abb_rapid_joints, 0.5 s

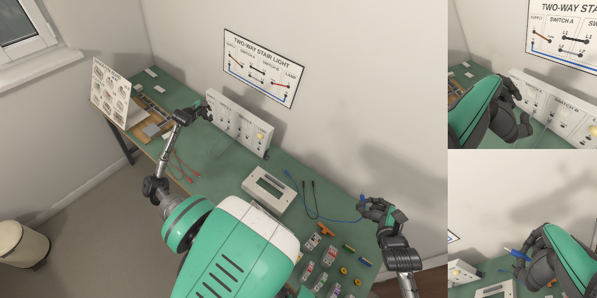R joints 83 80 -40 130 85 -66 100, 443 -176 443, 31 77 -56, 91 -41 -5, 1, tips 19 34 106, 19 55 108, 7 45 62, -11 43 55, -22 42 50. L joints 8 56 43 114 52 -84 60, 461 521 343, 59 -30 -75, -57 -81 -13, 14, tips 17 -26 107, 17 -67 108, 6 -43 74, -10 -40 66, -22 -39 60. Torso joints 291. Base. Camera -101 -52 1146, 45 39 -80, 68 -74 2
T_ROB_R: MoveAbsJ [83.4,79.6,-40.4,129.8,85.3,-66.3,100.2], vmax, fine, tool0;
T_ROB_R: g_MoveTo 1.0;
T_ROB_R: Set_thumb [18.6,34.3,106.5];
T_ROB_R: Set_index [18.5,55.5,108.5];
T_ROB_R: Set_middle [6.7,45.2,62.5];
T_ROB_R: Set_ring [-10.6,42.8,55.5];
T_ROB_R: Set_little [-22.0,42.0,50.4];
T_ROB_L: MoveAbsJ [7.9,56.4,42.5,114.0,51.6,-83.9,60.0], vmax, fine, tool0;
T_ROB_L: g_MoveTo 13.9;
T_ROB_L: Set_thumb [16.8,-26.3,106.6];
T_ROB_L: Set_index [17.2,-66.9,107.9];
T_ROB_L: Set_middle [6.2,-43.5,74.0];
T_ROB_L: Set_ring [-10.0,-40.1,65.8];
T_ROB_L: Set_little [-21.5,-38.7,59.5];
Set_torso [290.7];
Set_base [0.0,0.0,0.0];

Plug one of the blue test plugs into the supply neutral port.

T_ROB_R: MoveAbsJ [83.6,79.2,-40.4,129.9,85.0,-66.7,100.5], vmax, fine, tool0;
T_ROB_R: g_MoveTo 0.0;
T_ROB_R: Set_thumb [19.4,39.9,104.0];
T_ROB_R: Set_index [19.5,50.0,105.5];
T_ROB_R: Set_middle [6.7,44.4,63.0];
T_ROB_R: Set_ring [-10.0,42.4,56.0];
T_ROB_R: Set_little [-21.2,41.1,50.9];
T_ROB_L: MoveAbsJ [7.8,56.3,42.7,113.8,51.7,-83.8,59.7], vmax, fine, tool0;
T_ROB_L: g_MoveTo 14.2;
T_ROB_L: Set_index [17.1,-66.7,107.9];
T_ROB_L: Set_middle [6.2,-43.7,73.8];
T_ROB_L: Set_ring [-10.1,-40.0,65.5];
T_ROB_L: Set_little [-21.3,-38.7,59.4];
Set_base [-2.4,68.7,0.0];
